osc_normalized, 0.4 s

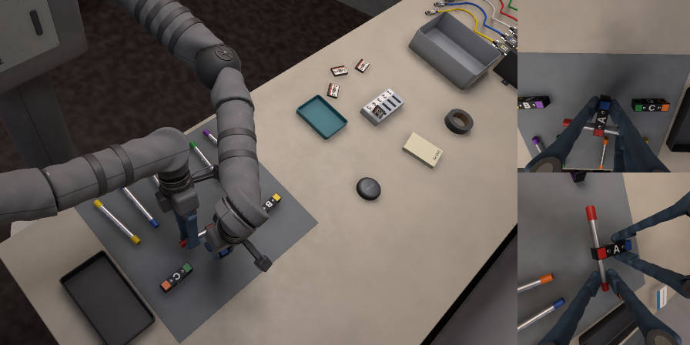R 588 59 63, 42 -10 -90, 88 -20 43, 14. L 652 98 57, -9 2 -100, -19 -98 0, 19. Camera 840 -201 1008, -25 46 -85, 70 70 17

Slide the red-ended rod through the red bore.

[-0.002, 0.003, 0.000, 0.000, 0.000, 0.000, 0.46, 0.000, 0.000, 0.000, 0.000, 0.000, 0.000, 0.99]
